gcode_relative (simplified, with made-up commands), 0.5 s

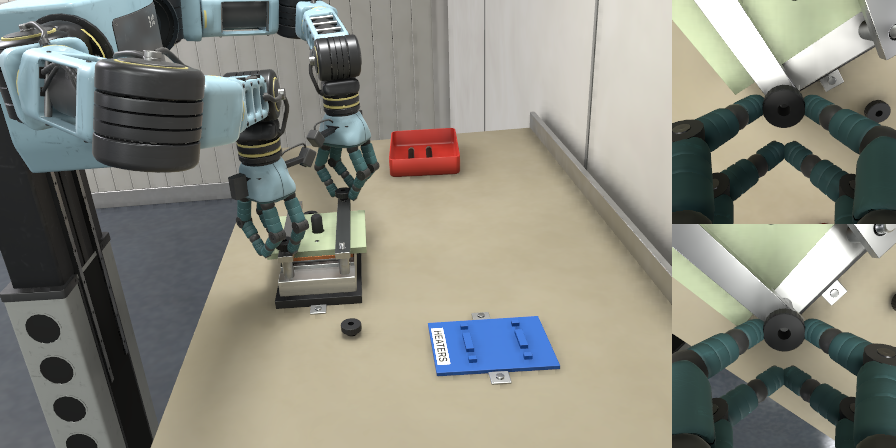R 297 -142 100, 0 0 -100, 70 -71 0, 22, tips 19 -19 131, 19 19 131, -19 5 126, -19 -6 126. L 402 63 100, 0 0 -100, -84 54 0, 22, tips 19 19 131, 19 -19 131, -19 -6 127, -19 7 127. Base. Camera 459 -1001 530, -7 90 -42, 99 4 -9

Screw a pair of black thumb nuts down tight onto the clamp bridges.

T1 G91 G1 X-1.8 Y3.9 Z-0.1 A0.0 B0.0 C-13.6 S31.4
T1 M100 (thumb) 0.3 -21.9 6.5
T1 M100 (index) 1.0 33.2 12.3
T1 M100 (middle) 0.0 15.8 5.4
T1 M100 (ring) 0.0 -15.8 5.3
T2 G91 G1 X2.7 Y-2.7 Z0.6 A0.1 B-0.3 C-13.5 S31.8
T2 M100 (thumb) 0.1 16.9 4.5
T2 M100 (index) 1.0 -24.2 7.4
T2 M100 (middle) 0.0 -9.8 2.6
T2 M100 (ring) 0.0 9.7 2.5
